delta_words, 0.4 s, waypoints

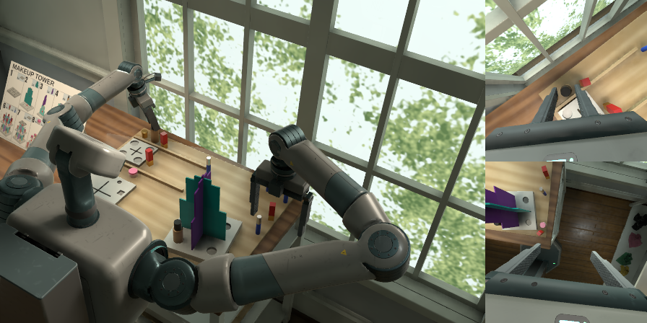R 141 1047 1021, 0 100 0, 86 0 -50, 128. L -283 1276 1739, 25 96 15, 50 0 -86, 44. Base. Camera 1372, 3 64 77, 100 -5 0

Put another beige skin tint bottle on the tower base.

R right 0 tipaway 0 L right 1 close 29 B500500500
